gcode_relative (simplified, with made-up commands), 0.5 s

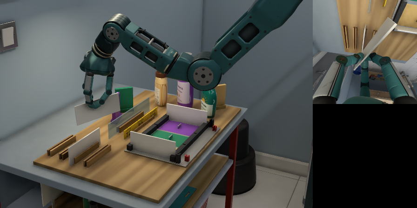R 602 -152 1032, 16 16 -97, -59 80 3, 0, tips 0 -11 152, 6 3 152, -6 3 150. Base. Camera 490 1038 1519, -6 -92 -38, -100 6 0

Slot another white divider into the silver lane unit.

G91 G1 X-102.8 Y-16.1 Z-15.1 A-1.4 B-0.8 C-36.4 S10.2
